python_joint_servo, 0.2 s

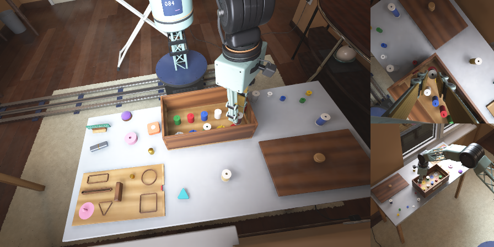R joints -7 61 72 5 43 -40, 1014 147 845, 8 7 -99, 69 -72 0, 29. Torso joints 160. Camera 1353 -27 1363, -54 -2 -84, 13 99 -10
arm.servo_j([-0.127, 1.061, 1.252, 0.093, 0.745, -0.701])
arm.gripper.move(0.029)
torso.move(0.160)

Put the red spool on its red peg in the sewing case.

arm.servo_j([-0.127, 1.065, 1.251, 0.093, 0.743, -0.701])
arm.gripper.move(0.020)
